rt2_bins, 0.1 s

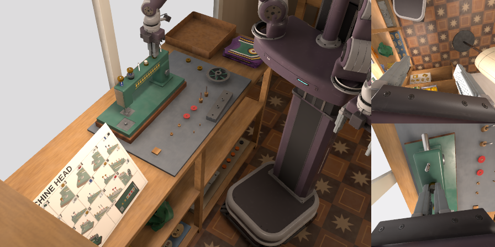R 379 -529 242, 1 -1 -100, -35 94 -1, 11. L 294 359 432, 0 0 -100, 0 100 0, 94. Base. Camera 1072 623 1230, -41 -55 -73, -80 60 -1

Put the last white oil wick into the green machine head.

0 128 128 127 128 128 128 254 128 128 128 128 128 128 0 128 128 128
